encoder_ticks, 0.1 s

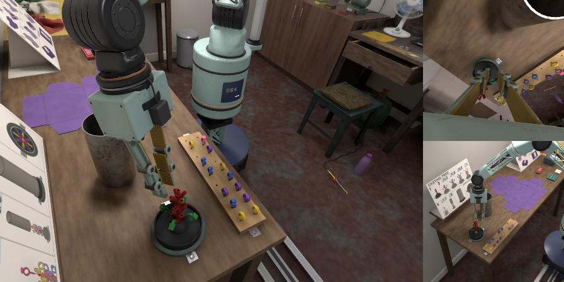R joints 47 42 87 18 50 84, 683 -584 120, 19 14 -97, -61 79 -1, 26. Torso joints 33. Base. Camera 1030 -699 579, -61 42 -67, 49 87 8
2583,2530,3037,2250,2622,3006,26,33,0,0,2048

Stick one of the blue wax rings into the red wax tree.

2541,2508,3071,2146,2596,3180,26,33,0,0,2048
